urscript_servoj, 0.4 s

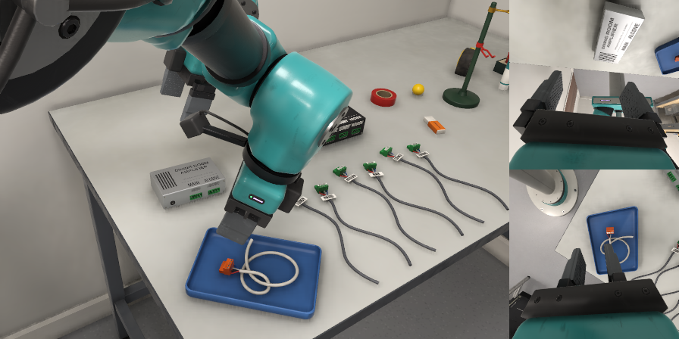R joints -11 39 95 -1 58 70, 607 -145 153, -20 29 -94, 83 55 -1, 33. L joints -16 60 58 -19 90 6, 729 123 164, -33 11 -94, -31 -95 0, 94. Camera 293 -461 574, 58 54 -61, 70 -71 5
servoj([-0.1950, 0.6819, 1.6578, -0.0152, 1.0079, 1.2268]) # right
rq_move(166) # right
servoj([-0.2715, 1.0429, 1.0044, -0.3253, 1.5722, 0.0975]) # left
rq_move(1) # left

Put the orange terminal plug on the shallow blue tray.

servoj([-0.1924, 0.6508, 1.6667, -0.0155, 1.0327, 1.2242]) # right
